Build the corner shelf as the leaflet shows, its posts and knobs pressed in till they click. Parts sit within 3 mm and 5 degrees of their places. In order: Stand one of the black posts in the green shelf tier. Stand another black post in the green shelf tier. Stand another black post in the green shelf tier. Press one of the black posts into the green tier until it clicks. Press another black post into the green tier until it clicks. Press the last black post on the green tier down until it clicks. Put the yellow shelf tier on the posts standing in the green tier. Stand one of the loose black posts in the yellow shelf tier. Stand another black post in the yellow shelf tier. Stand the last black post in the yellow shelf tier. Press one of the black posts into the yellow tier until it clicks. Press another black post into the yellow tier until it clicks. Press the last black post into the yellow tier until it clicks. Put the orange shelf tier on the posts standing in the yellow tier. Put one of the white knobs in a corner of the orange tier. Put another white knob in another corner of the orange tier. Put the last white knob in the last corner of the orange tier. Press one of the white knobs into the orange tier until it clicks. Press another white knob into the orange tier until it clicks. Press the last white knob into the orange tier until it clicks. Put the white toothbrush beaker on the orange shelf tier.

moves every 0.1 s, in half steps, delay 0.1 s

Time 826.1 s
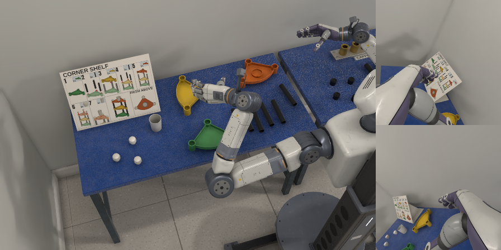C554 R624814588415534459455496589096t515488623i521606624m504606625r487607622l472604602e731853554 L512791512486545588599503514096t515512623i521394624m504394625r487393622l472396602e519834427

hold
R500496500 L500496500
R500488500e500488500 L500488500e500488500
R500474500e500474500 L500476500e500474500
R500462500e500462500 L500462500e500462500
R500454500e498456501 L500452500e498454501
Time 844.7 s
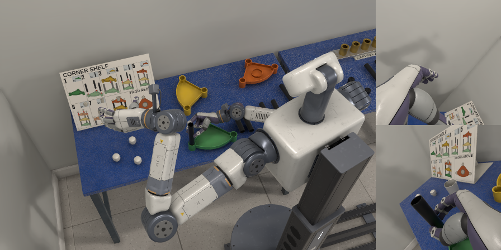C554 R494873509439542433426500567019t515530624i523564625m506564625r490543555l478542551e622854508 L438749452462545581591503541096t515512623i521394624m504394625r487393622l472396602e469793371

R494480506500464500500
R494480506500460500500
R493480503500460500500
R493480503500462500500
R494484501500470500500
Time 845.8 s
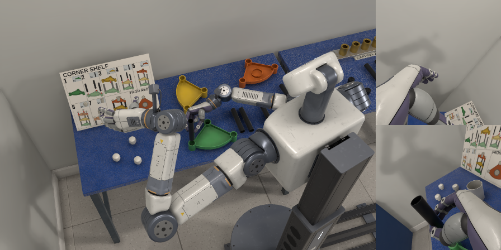C554 R493867510474543413404500528019t515530624i523564625m506564625r490543555l478542551e607842521 L438749452462545581591503541096t515512623i521394624m504394625r487393622l472396602e469792371

R500506500
R500514500
R500524500
R499528497
R499528497
R500524500
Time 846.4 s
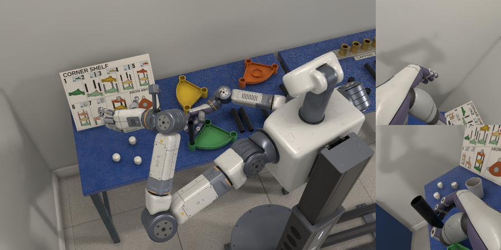C554 R493871509474543413404500528019t515530624i523564625m506564625r490543555l478542551e606843520 L438749452462545581591503541096t515512623i521394624m504394625r487393622l472396602e469793371

R502520501
R500516500
R500512500
R500508500
R500504500
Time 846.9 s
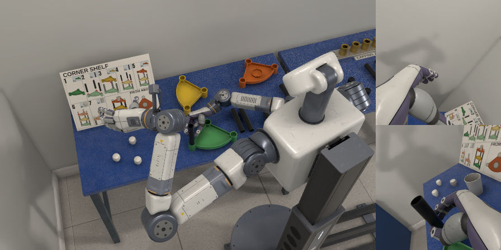C554 R493876509474543413404500528019t515530624i523564625m506564625r490543555l478542551e605844518 L438749452462545581591503541096t515512623i521394624m504394625r487393622l472396602e469793371

hold
hold
R500506500
R500514500
R500516500
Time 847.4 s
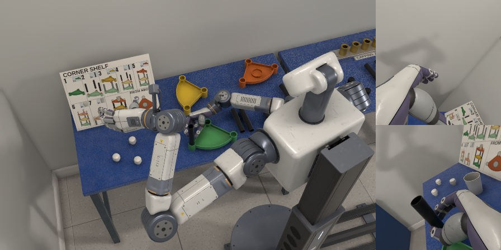C554 R493877509474543413404500528019t515530624i523564625m506564625r490543555l478542551e605844517 L438749452462545581591503541096t515512623i521394624m504394625r487393622l472396602e469793371

R500512500t501516495i499490497m500493497
R500506500t500505499i500497499m500497499
Rt500499500i500501500m500501500
Rt500497500i500503500m500503500
Rt500496500i500505500m500505500
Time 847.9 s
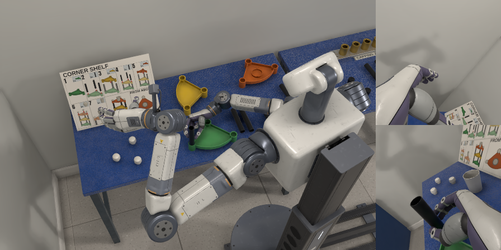C554 R493879509474543413404500528023t515528624i523565626m506565625r490543555l478542551e604844517 L438749452462545581591503541096t515512623i521394624m504394625r487393622l472396602e469793371

Rt500492500i500509500m500508500r500498504l500500503
Rt500494500i500507500r500499503l500499503
Rr500498506l501498506
Rl500499503
Rl500500503
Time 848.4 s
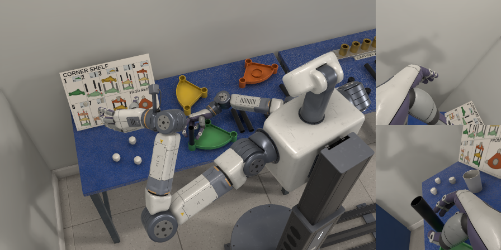C554 R493879509474543413404500528038t515520624i523574626m506573625r490541561l478540556e604844517 L438749452462545581591503541096t515512623i521394624m504394625r487393622l472396602e469793371

Ri500499500r500500502l500500502
Rr500500502
R501500503r500500502
R504496509r500500502l501500501
R506490520502498501500r500500502
R514482537507496500500
R525476551517496499500l500499501
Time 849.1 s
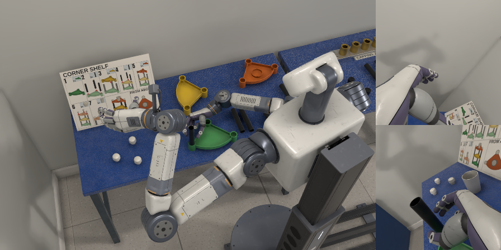C554 R494878511475543413404499528038t515520624i523573626m506574625r490540565l479540559e604843518 L438749452462545581591503541096t515512623i521394624m504394625r487393622l472396602e469793371

R541470556533492500500
R555468555549486500500e558476562
R564474549558482501500e567472563
R570478543561482500500
R573484534559482499500
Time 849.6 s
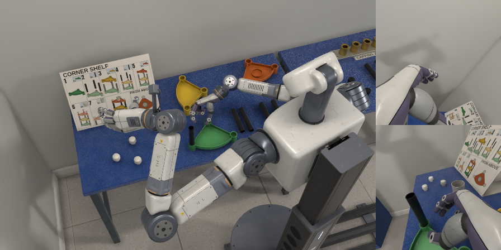C554 R506872526482570431402492517038t515520624i523573626m506574625r490540566l479539560e616838531 L438749452462545581591503541096t515512623i521394624m504394625r487393622l472396602e469793371

R576490529559482499500
R577496524559482499500
R582502520559484499500
R582512516559484499500
R582522511560482498500
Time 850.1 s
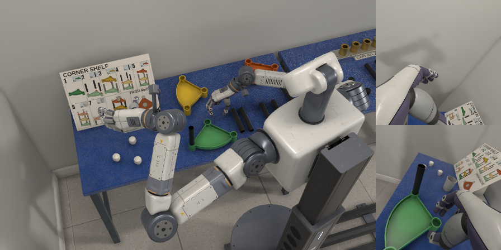C554 R526871535490596476401488496038t515520624i523573626m506574625r490540566l479539560e636832540 L438749452462545581591503541096t515512623i521394624m504394625r487393622l472396602e469793371

R582536509562482499500
R578550506562482499500
R562554503552484499500
R542554500540488499500
R523544500524492499500
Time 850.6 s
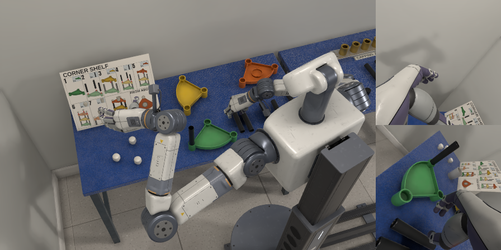C554 R546881539490596527403497477038t515520624i523573626m506574625r490540566l479539560e656832537 L438749452462544581591503541096t515512623i521394624m504394625r487393622l472396602e469793371

R512530500512496500500
R503514502504500500500
hold
hold
R497512505
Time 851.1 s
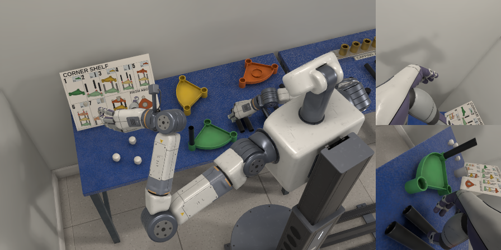C554 R550888540489592538404500473038t515520624i523573626m506574625r490540566l479539560e659834534 L438749452462545581591503541096t515512623i521394624m504394625r487393622l472396602e469793371

R495526511
R497540517
R496546518t500505500i500495500m500495500
R495538516
R496524510t500505500i500494500m500495500
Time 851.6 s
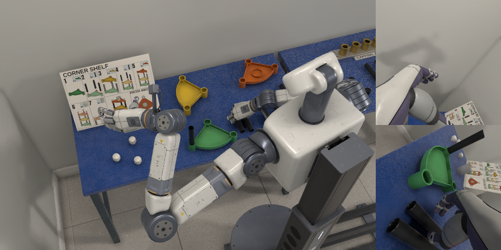C554 R549895543489592538404500473036t515521624i523572626m506572625r490540566l479539560e657835533 L438749452462545581591503541096t515512623i521394624m504394625r487393622l472396602e469793371

R500510504t500504500i500494500m500495500
Rt500504500i500494500m500495500
Rt500504500i500494500m500495500
Rt500499500i500499500m500495500
Rt500501500i500498500m500499500
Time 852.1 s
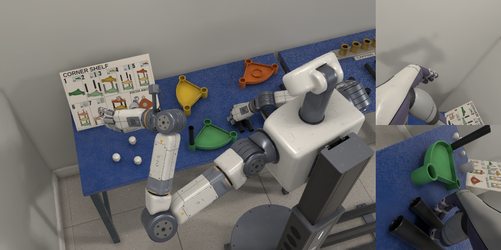C554 R549898544489592538404500473022t515527625i524564626m506564626r490540566l479539560e656836533 L438749452462545581591503541096t515512623i521394624m504394625r487393622l472396602e469793371

R500498500t501510497i499494498m500497498r500500499l500500499
R500490500t502519495i499491497m500494497r500500497l501500497
R499478502t503524493i498488496m500491496
R496458502494504501500t503522493r500500497l501501497
R493442500486508503500m500490496r500500497l501500497
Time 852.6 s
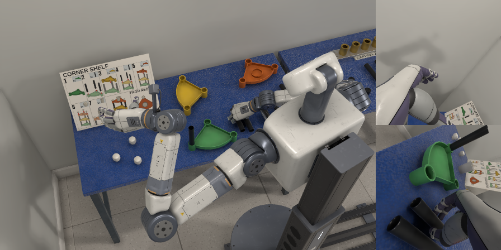C554 R548896544489592538404500473019t515529624i524562626m506563625r490540564l479539557e657835533 L438749452462545581591503541096t515512623i521394624m504394625r487393622l472396602e469793371

R485432498475512506500i498487495l500500498
R479428499466518509500r500500497l500500498
R472432499456524510500
R467434500449526513500i498488496r500501497l500501498
R462440500447528514500
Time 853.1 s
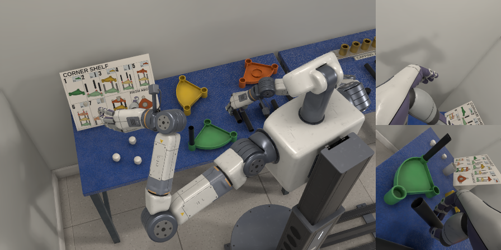C554 R544879543487598516401489488018t515529624i524562625m507562625r491540559l479539554e656831537 L438749452462545581591503541096t515512623i521394624m504394625r487393622l472396602e469793371

R461446499447530514500
R461456499447528514500r499501498l500501499
R458464500446528516500
R455472500444530515500
R455478500445530513500r500502499l500501499
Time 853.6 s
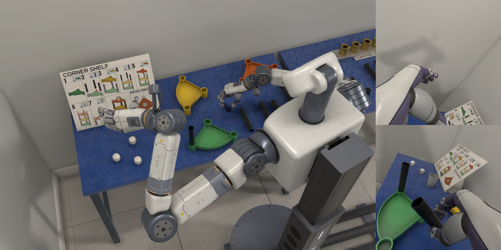C554 R533866541473592473405479522018t515529624i524562626m507562625r490542557l478541552e650833537 L438749452462545581591503541096t515512623i521394624m504394625r487393622l472396602e469793371

R455486500447528514500
R453494499448528515500
R456504499449528513500
R461510499450528512500e476528471
R466516498455524512500e479526470
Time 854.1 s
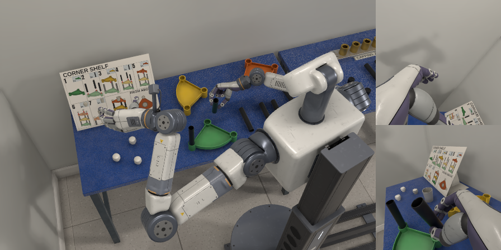C554 R520862540452567443417487554018t515529624i524562626m507562625r490543556l478542551e643840531 L438749452462545581591503541096t515512623i521394624m504394625r487393622l472396602e469792371

R471520498462522512500
R480520497474516507500
R491512499485508502500
R497506501494504501500
hold
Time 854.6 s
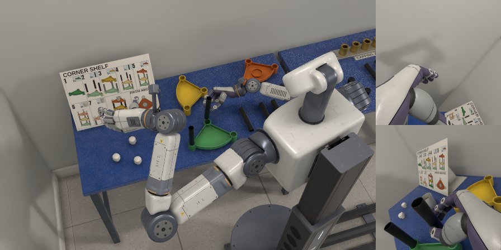C554 R513865539438544435428500569018t515529624i524562626m507562625r490543556l478542551e638846525 L438749452462545581591503541096t515512623i521394624m504394625r487393622l472396602e469792371

hold
hold
R500506500502500497500
R500512500501500494500
R500522500504500490500
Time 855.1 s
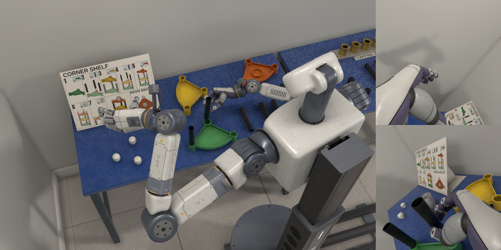C554 R513866539438545436429500570018t515529624i524562626m507562625r490543556l478542551e638846524 L438749452462545581591503541096t515512623i521394624m504394625r487393622l472396602e469793371

R499528502504500490500
R497530501
R498526499502500497500
R501522498
R502518501
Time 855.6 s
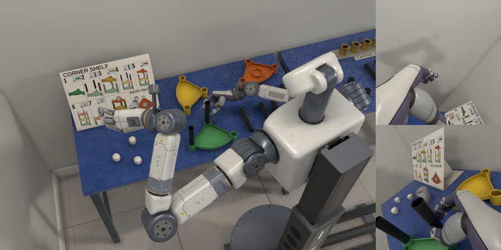C554 R513873539440549437429503570018t515529624i524562626m507562625r490543556l478542551e637846524 L438749452462545581591503541096t515512623i521394624m504394625r487393622l472396602e469793371

R502514501
R500508500
R498504499
hold
R500500500
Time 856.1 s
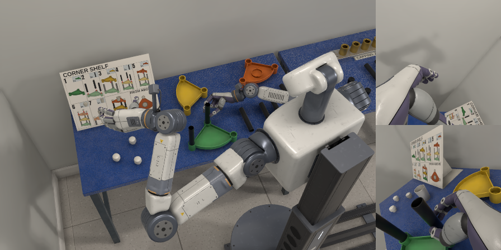C554 R513876539440550437429503570018t515529624i524562626m507562625r490543556l478542551e636847523 L438749452462545581591503541096t515512623i521394624m504394625r487393622l472396602e469793371

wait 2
R500506500
R500512500
R500514500
R500512500t503516495i499491497m499494497
Rt501506499i500497499m500498499
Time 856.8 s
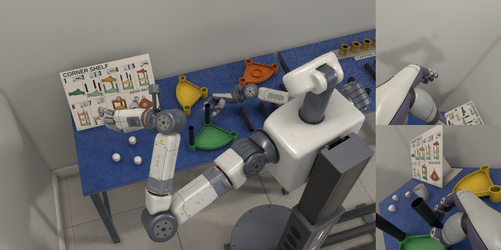C554 R513878539440550437429503570018t515529624i524562626m507562625r490543556l478542551e636847523 L438749452462545581591503541096t515512623i521394624m504394625r487393622l472396602e469793371

Rt500499500i500501500m500501500
Rt500497500i499503500m500503500
R500502500t500495500i499505500m500505500
Rt500491500i500510500m500511500r500498504l501498502
Rt500494500i500508500m500508501l500499503
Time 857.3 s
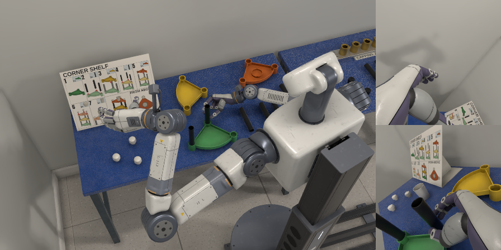C554 R513879539440550437429503570025t515525624i523566626m507565625r490543556l478542551e636848522 L438749452462545581591503541096t515512623i521394624m504394625r487393622l472396602e469793371

Rt500497500i500504500r500498507l500498506
Rr500500504l500499504
Rt500501500r500500504
Rl501500502
Rr500500502
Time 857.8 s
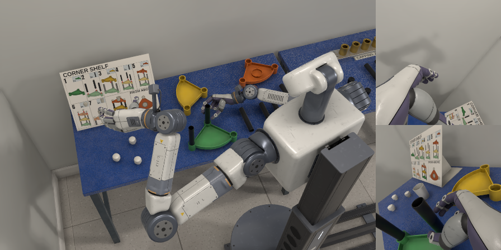C554 R513879539440550437429503570039t515520624i523573626m507573626r490541563l478539557e636848522 L438749452462545581591503541096t515512623i521394624m504394625r487393622l472396602e469793371

R502498501
R507494507r500499501l500500502
R515488514500498500500r500499501
R526480523506496499500
R538472530514492497500
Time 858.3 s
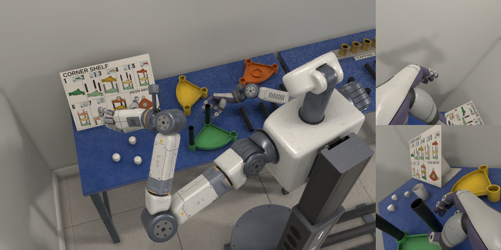C554 R515878541440550437428503570038t515521624i523573626m507573626r490540566l479539560e637847523 L438749452462545581591503541096t515512623i521394624m504394625r487393622l472396602e469793371

R547472527525484494500
R549474519535478493500
R553482509544474490500
R557486503551470490500
R559490496552468488500
